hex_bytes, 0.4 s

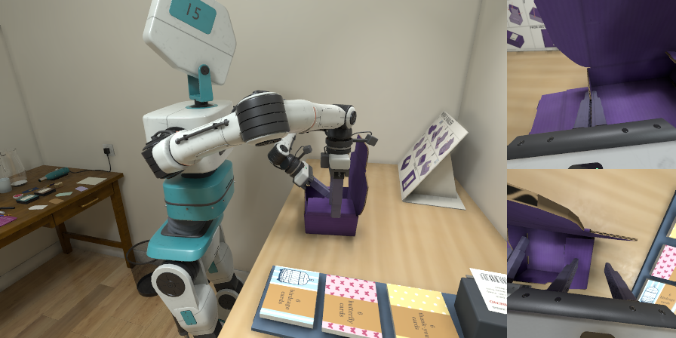R 216 401 739, 0 100 0, -17 0 -98, 64. L 273 478 947, 76 63 -13, -17 0 -99, 3. Base. Camera 498, -1 35 94, 100 4 0

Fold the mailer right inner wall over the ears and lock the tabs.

802765A11804809805B5D800800800800800800FFF800800800
